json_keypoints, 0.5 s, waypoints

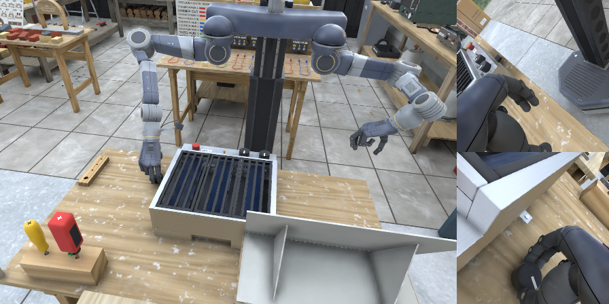R 459 -365 22, 0 0 -100, 98 20 0, 31, tips 15 23 124, 24 69 125, 5 69 125, -10 40 61, -21 40 55. L 334 377 173, 0 0 -100, 34 94 0, 52, tips 15 -13 124, 24 -81 125, 6 -80 125, -10 -40 66, -21 -39 60. Base. Camera 1216 -5 761, -79 -10 -61, -15 99 4
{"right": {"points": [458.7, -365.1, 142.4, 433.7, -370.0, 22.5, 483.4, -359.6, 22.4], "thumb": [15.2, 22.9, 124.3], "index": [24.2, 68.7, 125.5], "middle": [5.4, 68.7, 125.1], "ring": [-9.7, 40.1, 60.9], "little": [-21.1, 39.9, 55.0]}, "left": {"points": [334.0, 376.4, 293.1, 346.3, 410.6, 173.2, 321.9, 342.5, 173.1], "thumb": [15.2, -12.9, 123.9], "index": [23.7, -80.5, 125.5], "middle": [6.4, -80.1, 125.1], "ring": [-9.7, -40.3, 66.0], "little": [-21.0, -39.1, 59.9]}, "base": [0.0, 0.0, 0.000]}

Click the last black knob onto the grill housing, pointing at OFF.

{"right": {"points": [459.9, -365.5, 177.2, 442.0, -370.5, 57.3, 476.6, -360.2, 57.1], "thumb": [19.2, 59.2, 109.8], "index": [21.3, 48.9, 119.4], "middle": [5.2, 50.1, 117.9], "ring": [-9.6, 41.8, 56.1], "little": [-21.4, 41.6, 51.0]}, "left": {"points": [334.6, 377.2, 292.4, 347.0, 411.2, 172.5, 322.5, 343.1, 172.4], "thumb": [15.3, -13.0, 123.9], "index": [23.4, -80.8, 125.5], "middle": [6.3, -79.9, 125.3], "ring": [-9.8, -40.2, 65.9], "little": [-20.7, -39.2, 60.0]}, "base": [0.2, 0.1, 0.000]}
